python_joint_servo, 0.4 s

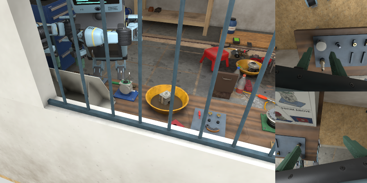R joints 139 54 -87 104 -76 103 -127, 495 -284 167, -2 0 -100, 0 -100 0, 110. L joints 135 -8 -90 94 101 -88 66, 369 -129 92, 1 0 -100, 59 81 0, 44. Torso joints 307. Base. Camera 1686 266 846, -80 0 -60, 0 100 -1
right.servo_j([2.423, 0.934, -1.515, 1.822, -1.333, 1.806, -2.222])
right.gripper.move(0.110)
left.servo_j([2.354, -0.131, -1.567, 1.644, 1.760, -1.532, 1.147])
left.gripper.move(0.044)
torso.move(0.307)
base.move(0.000, 0.000, 0.000)

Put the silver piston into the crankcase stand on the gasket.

right.servo_j([2.436, 0.934, -1.508, 1.820, -1.329, 1.815, -2.222])
left.servo_j([2.417, -0.128, -1.600, 1.648, 1.811, -1.485, 1.682])
torso.move(0.301)
